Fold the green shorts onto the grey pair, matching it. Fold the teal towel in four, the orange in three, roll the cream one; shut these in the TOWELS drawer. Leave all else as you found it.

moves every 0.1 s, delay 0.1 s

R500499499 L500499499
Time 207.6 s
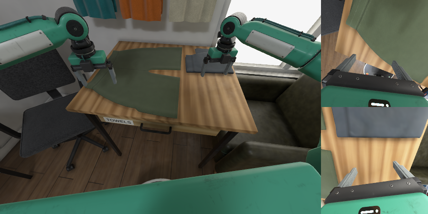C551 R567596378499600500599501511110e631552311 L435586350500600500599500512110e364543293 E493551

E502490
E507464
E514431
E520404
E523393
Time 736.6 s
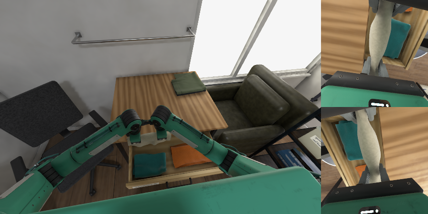C549 R500664332499600508486492599027e579641291 L467664328499600508514508401021e393630274 E491549

R503509487501500500500e512497499 L503509487
R502510488e508502494 L502510488
R502513490 L501512490501500500500
R502515492501500500500 L501515492
R501518493 L501518493501500500500
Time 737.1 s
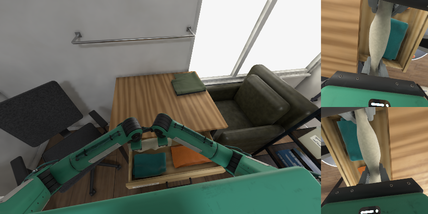C549 R501670327499600509486491599027e584642288 L468670322499600509514509401021e392633270 E491549

R501520492501500500500 L501519492501500500500
R501520493 L501520493502500500500
R501520493501500501500 L501520494
R501519495502500501500 L501520495
R501518497502500500500 L501518496502500501500
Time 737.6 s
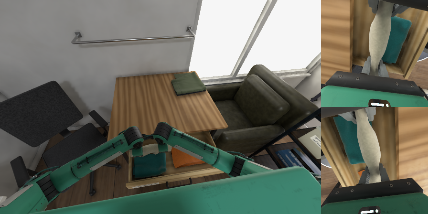C549 R502681324498599511486489598027e586643283 L468681319499599511514511402021e391635265 E491549

R501517500503500500500 L501516500503500501500
R500514503504500501500 L500514503504500500500
R499513505504500501500 L499513505505500500500
R498512507505500501500 L499512506505500501500
R499512508505500501500 L499511508505500501500
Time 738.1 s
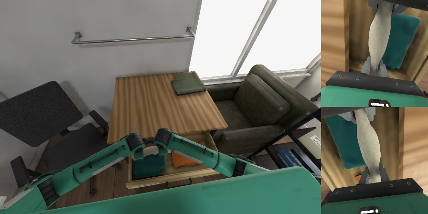C549 R501690326497598518486482597027e587644281 L468690321497598518514518403021e392637262 E491549

R499511508505500501500 L499511509505500501500
R499511508505501501500e498503494 L499511508505500500500
R499510507505501501500e496505491 L499510507505500500497
R499509507505500501500e497504494 L499509507505500501500
R499509508505500500500 L499509508505500501500
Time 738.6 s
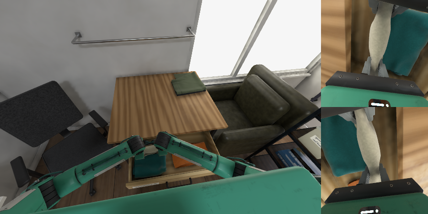C549 R501696331496596526486473595027e587646278 L468696326496596526514526405020e393638262 E491549

R499509509505500500500 L499509509505500501500
R498508509505500501500 L499508509505500501500
R499508509505500501500 L499508508505500500500
R499507508505500501500 L498507508505500500500
R499507508504500501500 L498507508505500501500
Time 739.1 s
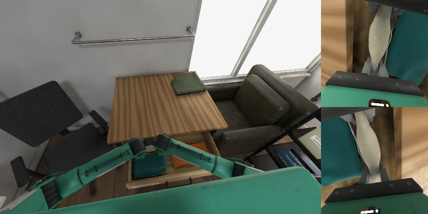C549 R500701336495594535487465593027e586646277 L467701331495594534513535407020e393638261 E491549

R499506507504500501500 L499506508505500501500
R499505506504500501500 L499505507504500501500
R499503504503500500500 L499503505503500500500
R499501502502500500500 L500501502503500500500
hold
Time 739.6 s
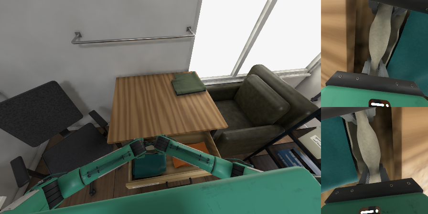C549 R499703339494592540487460591027e585646277 L466703334494592540513540409020e394639261 E491549

hold
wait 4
L499499500
hold
hold
hold
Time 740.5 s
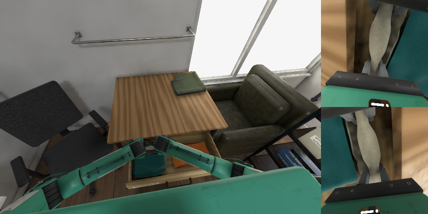C549 R499703339494592540487460591027e585646277 L466703335494591540513541410020e394639261 E491549

R500500499501500500500 L500500499
R500502500 L500501500
R500503500502500500500 L501503500501500500500
R500503501502501501500 L501504500502500500500
R500504500 L500504500
R500504500502500500500 L500503500502500500500
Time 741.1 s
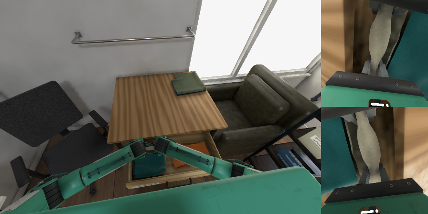C549 R499705340494591542488458590027e585646276 L466705335494591542513542410020e395639260 E491549

R500503500 L501502500
R500502500 L501502499
R500500500501500501500
L500500499
hold
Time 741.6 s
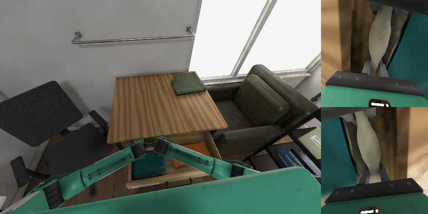C549 R499707340493590544487456589027e585647276 L466707335494590543513543411020e395640260 E491549

hold
R500498500500500500506 L500498500501500501510
R501497501500500500513 L500497500501500501520
R501496501 L500496500
R500496501499500499508 L500496500500500500508
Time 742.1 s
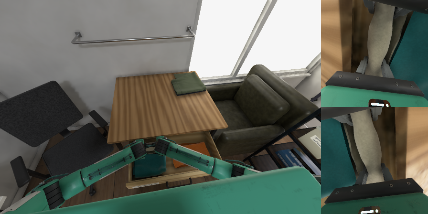C549 R499706340493590544487456589040e586647276 L466706335493590544513544411040e395640260 E491549

R500494499 L500495499
R500493497499500500508 L501494497499500500508
R501493495 L501493495
R501493494499500500508 L501492494499500500508
R502492492 L501491492499500500500
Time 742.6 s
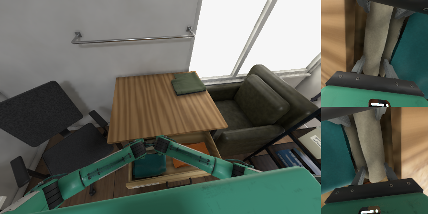C549 R499703339494590542487457589064e586646277 L466703334494590543513543411063e394639260 E491549

R502491490499500500508 L501491491499500500508
R502491489 L501491489499500500500
R501490489499500500500 L501490489499500500500
R502488489 L501488489
R502486489501501500500 L502487489501500500500
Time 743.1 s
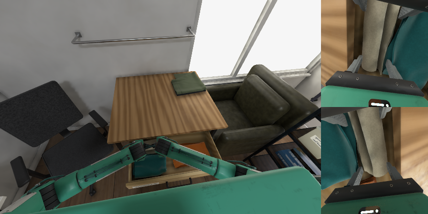C549 R500698334494591541487459590072e588646275 L467698329494591541513541410072e392639258 E491549

R502485489502501500500 L502485489502500500500
R501484489502500500503 L502484489502500500503
R502483489502500500500 L501483489502500500500
R502484490502500500500 L501484489502500501500
R502485491502500500500 L502485490502500501500
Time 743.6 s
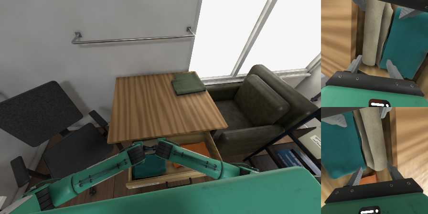C549 R501690329494590543488456589075e590646273 L468690324494590544513544411075e390639256 E491549

R501486491502500500500 L502486491502500500500
R501488492502500500500 L501488492502500500500
R501491494 L501491494
R501495496501500500500 L501495496
R500498498
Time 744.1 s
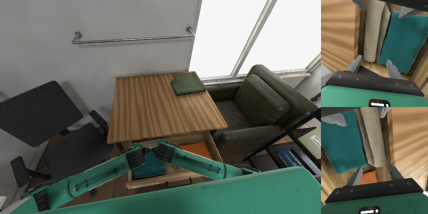C549 R502684325494588546487453588075e592646272 L468685320493588546512547412075e389639255 E491549

hold
hold
R503497494501500500496 L497497499501500500500
R506495488501500501490 L494495499502500500503
R509494483501500501500 L491494499503500500500
R512493480502500500495 L490493498503500501500
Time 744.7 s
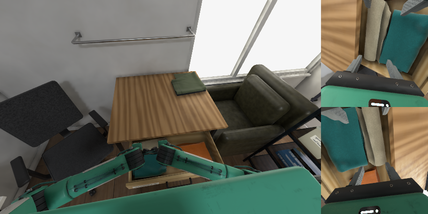C549 R503683322493588547488452587065e595646269 L467683320493588548512548413078e387638253 E491549

R513492476502500500500 L488492498503499501500
R514491475502500500495 L486492498503499500500
R515492473502500501500 L484491498503500500500e484490496
R515492473502500501495 L483490498503500501500
R514493474502500500500 L484490499503500501500
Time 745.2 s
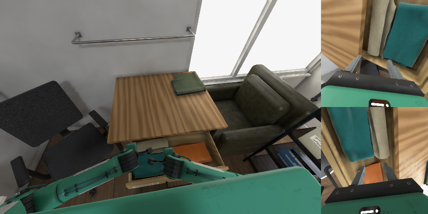C549 R510679309492586550488449585050e605644260 L459679319492585552512553416078e379634251 E491549

R513495476502500500497 L484490498503500500500
R512499477503500500500 L483490498503500500500
R512503477503500500500 L484490498503500500500
R512506476502500500500 L485491498503500501500
R512508476502500501495 L485491498503500501503
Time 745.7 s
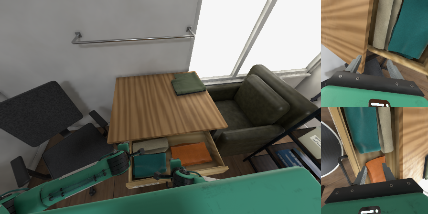C549 R517679296492584554488446583047e613641251 L451674319492582557512557419078e372629247 E491549

R511509476503500501500 L487492498503500500500
R512510477503500500497 L488493498503500500500
R511511477503500500500 L491494498502500501500
R511512478503500500497 L493495499502500501500
R510512480502500500500
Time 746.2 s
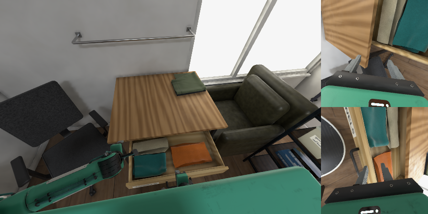C549 R522683285491581557488442581039e619638244 L445671318491579560511561422081e367625244 E491549

R509512481502500500500e508493492 L499499499
R507512483502500501500 L500499499
R506512486502500501500
R504513490
R502515493500500500497
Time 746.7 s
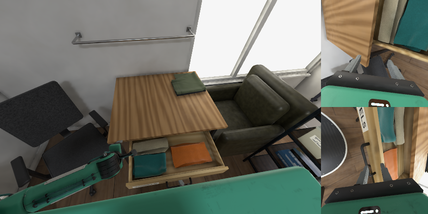C549 R527691276491579561489439578036e623634238 L444670318491579561511562422081e366625243 E491549

R500516496
R500516496
R500513496
R501511497
R501506498
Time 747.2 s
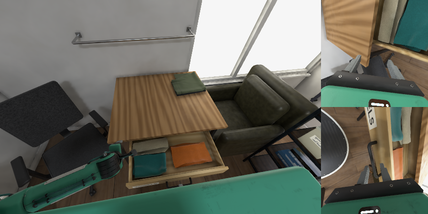C549 R527699274491579561489439578033e622635237 L444670318491579561511562422081e366625243 E491549

hold
hold
R499502500502500500500
R499505502504500500500
R499508503505500500500
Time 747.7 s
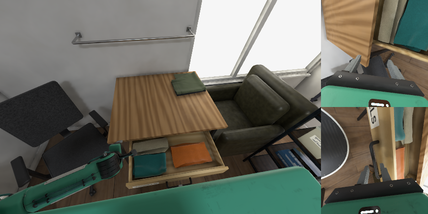C549 R527701274491578562489437577033e621636236 L444670318491579561511562422081e366625243 E491549

R500509504505500500500
R500509504505500500500
R500508504505500501500
R499508504504500501500
R499507505503500500500
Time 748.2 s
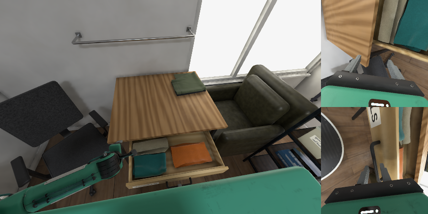C549 R527706276490572569489430571033e619637236 L444670318491579561511562422081e366625243 E491549

R499506506503500500500
R499506507503500501500
R499505506503500501500
R500505506
R500504505502500500500
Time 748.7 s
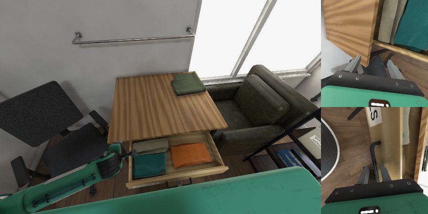C549 R526709280490568572490427567033e617638237 L444670318491579561511562422081e366625243 E491549

R500503503502500500500
R500501501
hold
hold
hold
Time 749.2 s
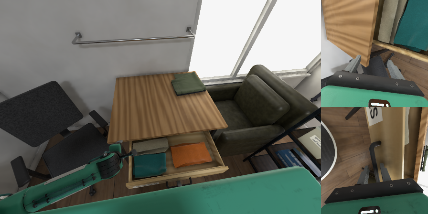C549 R526711281490567574490426566033e617639237 L444670318491579561511562422081e366625243 E491549

R500500499500500500496
hold
R500500499500500500496
hold
R500499499500500500496
hold
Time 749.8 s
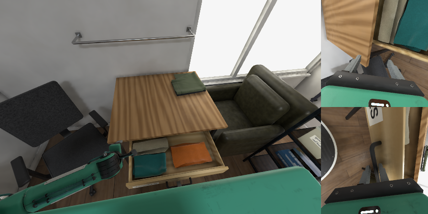C549 R526711281490567574490426566021e617639237 L444670318491579561511562422081e366625243 E491549

R500499499500500500496
hold
R500501499500500500496
hold
R501501498500500500496
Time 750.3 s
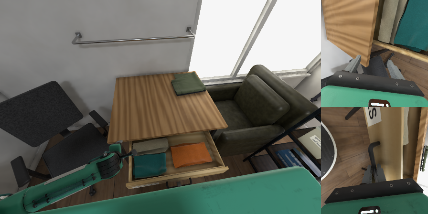C549 R526710282490567574490425566016e617639237 L444671318491578561511562422081e366625243 E491549

R501501498
R501502498499500500497
Re501501504
R501502498500500500497
R501502499500500500505
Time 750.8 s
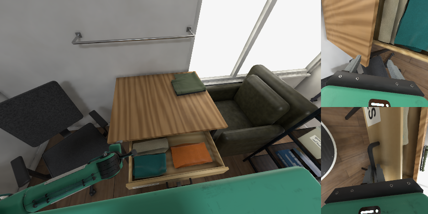C549 R526710282490567574490425566012e617639238 L444670318491579561511562422081e366625244 E491549

hold
hold
R500501500
R500501502
R500500504
R499499507
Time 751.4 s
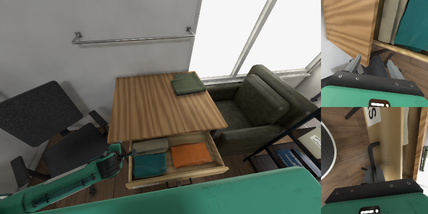C549 R526710282490567574489425566012e617639238 L444670319491578561511562422081e366625244 E491549

R499499511
R498499514500500501500
R498499516
R498499517
R497499519
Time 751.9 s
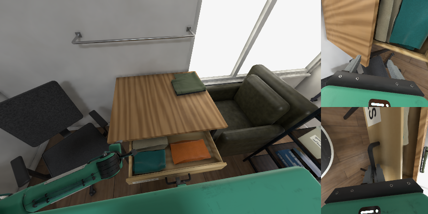C549 R525710289490567574489426566012e616640242 L444670319491578561511562422081e366625244 E491549

R497499521
R497499522
R497499522e496501514
R497500522e496501515
R497500522
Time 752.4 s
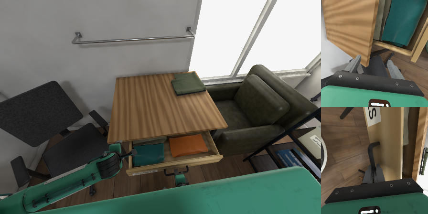C549 R523710300490567574489426566012e614640247 L444670319491578561511562422081e366625244 E491549

R497500521
R497500522
R497500522
R497500522
R497500522
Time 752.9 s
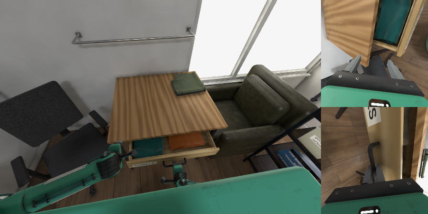C549 R521710313489567574489426566012e612641254 L444670318491579561511562422081e366625244 E491549

R497500522
R497500521
R497500522
R496500522e494501515
R496500522e493500516
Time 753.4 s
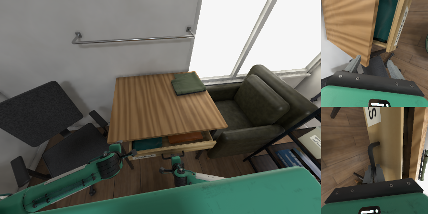C549 R520710325490567574489426566012e609642261 L444670318491578561511562422081e366625244 E491549

R496500522
R496501521
R497501520
R497501518
R497501516
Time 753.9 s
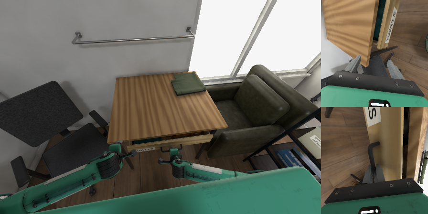C549 R518710336490567574489425566012e605642267 L444670318491578561511562422081e366625243 E491549

R498501513
R498501510
R498501509
R498501507
R499501505
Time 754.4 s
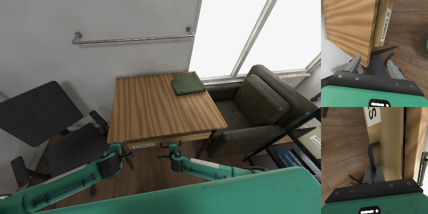C549 R517710342490567574490425566012e603642270 L444670318491578561511562422081e366625243 E491549

R499501502
hold
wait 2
R499501501
R499501502
R499501503
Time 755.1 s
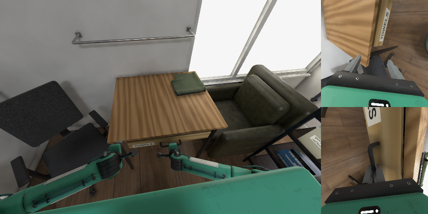C549 R517710344490566574490425566012e603642270 L444670318491578561511562422081e366625243 E491549

R499501503
R499501503
R499501503
R499501503
R499501502
